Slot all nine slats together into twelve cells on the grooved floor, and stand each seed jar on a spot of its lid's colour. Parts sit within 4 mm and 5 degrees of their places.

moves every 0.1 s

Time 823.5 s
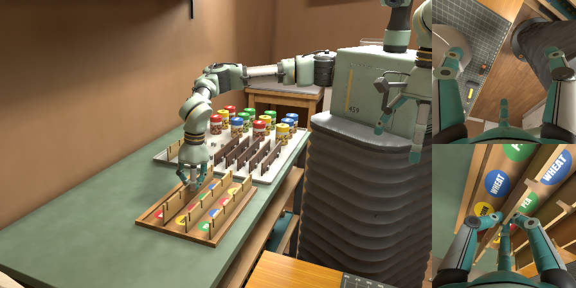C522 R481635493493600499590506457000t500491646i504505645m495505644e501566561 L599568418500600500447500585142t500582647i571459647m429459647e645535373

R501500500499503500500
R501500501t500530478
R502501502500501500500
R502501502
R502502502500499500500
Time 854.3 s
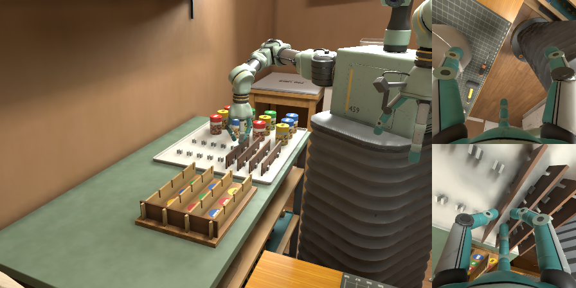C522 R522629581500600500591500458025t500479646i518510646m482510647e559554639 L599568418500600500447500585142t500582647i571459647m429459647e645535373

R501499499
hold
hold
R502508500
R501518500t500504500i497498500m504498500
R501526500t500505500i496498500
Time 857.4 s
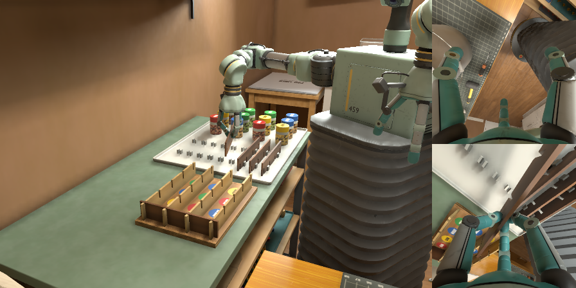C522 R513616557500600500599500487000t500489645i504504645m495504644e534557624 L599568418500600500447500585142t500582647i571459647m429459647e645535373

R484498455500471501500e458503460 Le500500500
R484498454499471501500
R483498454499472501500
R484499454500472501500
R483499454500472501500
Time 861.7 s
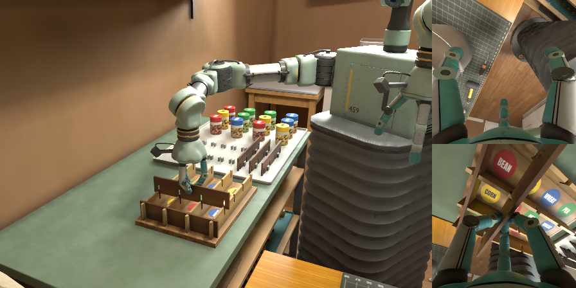C522 R481626475501600499541500591000t500489645i504504645m495504644e501560543 L599568418500600500447500585142t500582647i571459647m429459647e645535373

R501505501
R501505501
R501505501
R501506501
R501505501
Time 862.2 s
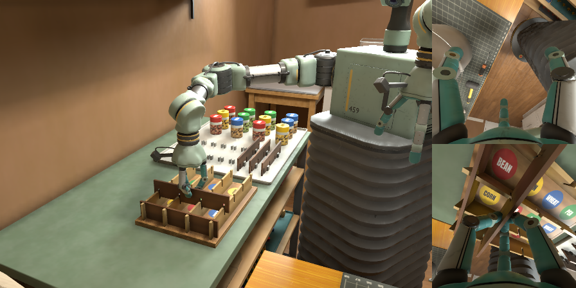C522 R481629475501600499541500591000t500489645i504504645m495504644e501562543 L599568418500600500447500585142t500582647i571459647m429459647e645535373

R501505501
R501505501
R501505501
R501505501
R501505501
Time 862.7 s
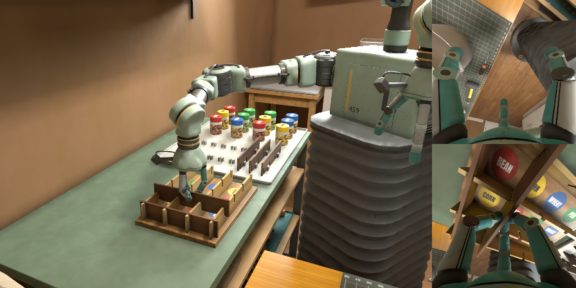C522 R481631475501600499541500591000t500489645i504504645m495504644e501564543 L599568418500600500447500585142t500582647i571459647m429459647e645535373

R501506502
R501506502
R501506502
R501506502
R501506502
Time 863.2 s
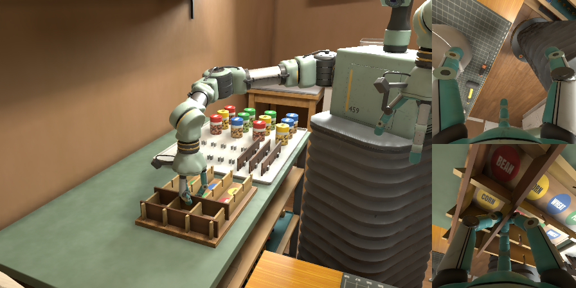C522 R481634475501600499541500591000t500489645i504504645m495504644e501566543 L599568418500600500447500585142t500582647i571459647m429459647e645535373

R501505502
R501505502
R501506502
R501505502t500518490i479487483m520488484
R501501502t500502499i498499499m502499499
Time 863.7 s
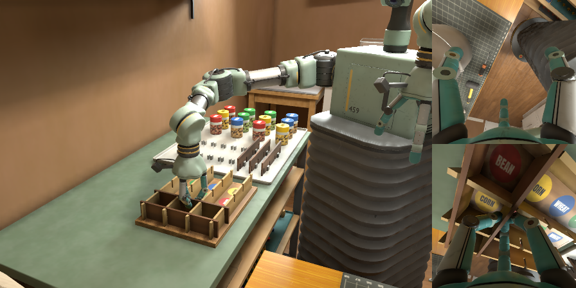C522 R481637475501600499541500591000t500489646i504504645m495504644e501567542 L599568418500600500447500585142t500582647i571459647m429459647e645535373

Rt500499500i501500500m499500500
Rt500498500i502501500m498501500
hold
hold
Rt500500499
hold
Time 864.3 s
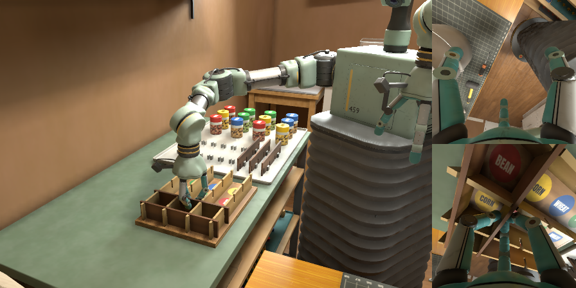C522 R481637475501600499541500591005t500485646i506505645m493505645e501567542 L599568418500600500447500585142t500582647i571459647m429459647e645535373

R500496502t500494499i510505500m492504500
R500489502t500492500i514506500m489505501
R500477502t500494501i516507501m486506502
R501464502t500499501i516506503m485506504
R501455501t500502501i512504503m489504503
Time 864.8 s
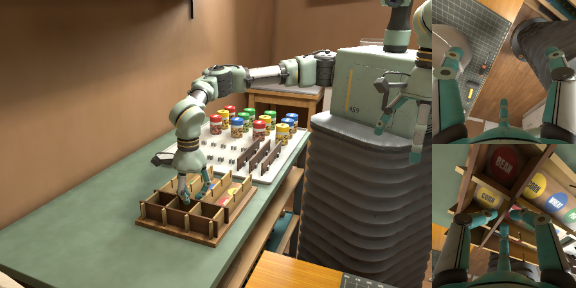C522 R481630475501600499541500591027t500478646i519511645m482510646e501563543 L599568418500600500447500585142t500582647i571459647m429459647e645535373

R501451501i501500501m499500501
R501456501i496498500m504498500
R501465501
R501477501i496498500
R501488501
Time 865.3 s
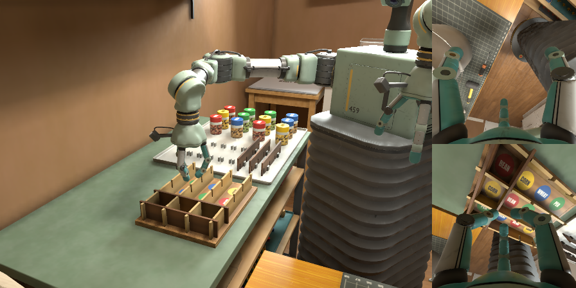C522 R481613475501600499541500591025t500480647i518510646m482510647e501552544 L599568418500600500447500585142t500582647i571459647m429459647e645535373

hold
hold
hold
B500500498
B500500489
B500500476
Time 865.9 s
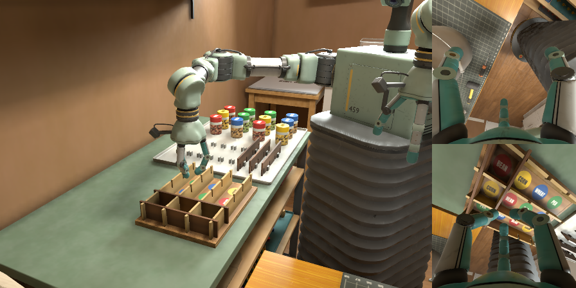C522 R481612478501600499542500591024t500480647i517510646m483510647e501552545 L598568419500600500448500586142t500582647i571459647m429459647e644535372

B500500462
B500500450
R500499502 B500500439
B500500430
B500500424
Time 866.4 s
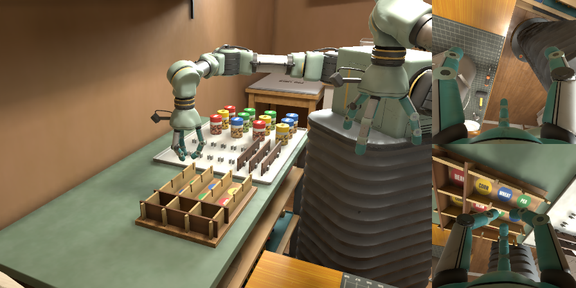C522 R476612509501600499560500580024t500480647i517510646m483510647e509552568 L579568427500600500466500594142t500582647i571459647m429459647e618535372

B500500420
B500500419
B500500421
B500500426
B500500432
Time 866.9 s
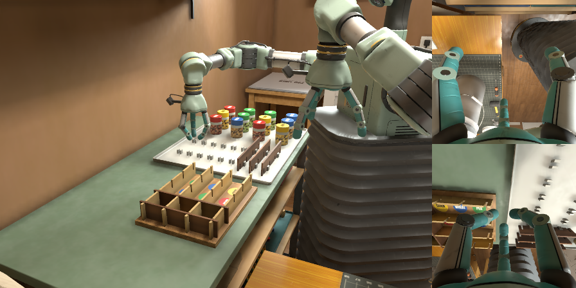C522 R481612550501600498579500561024t500480647i517510646m483510647e529552599 L558568444500600500493500600142t500582647i571459647m429459647e580535381

B500500441
B500500452
B500500464
B500500478
hold
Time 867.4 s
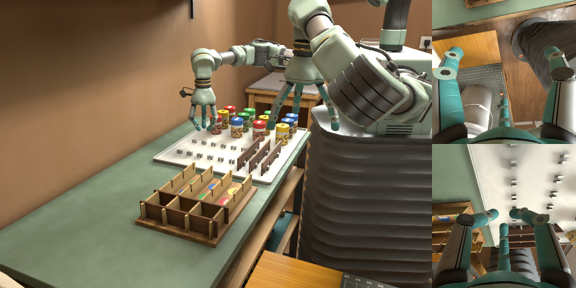C522 R488612570500600498587500550024t500480647i517510646m483510647e544552613 L549568454500600500507500600142t500582647i571459647m429459647e560535390

hold
hold
hold
hold
hold
R513501502
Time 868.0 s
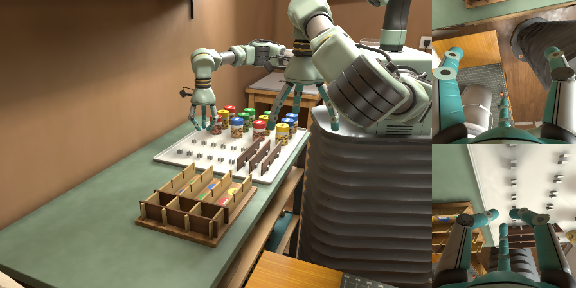C522 R488612570501600499587500550024t500480647i517510646m483510647e544552613 L549568454500600500507500600142t500582647i571459647m429459647e560535390

R525503504500502500500
R537505506500509500500
R541505507500518500500
R541505507500524500500
R539506506500527500500
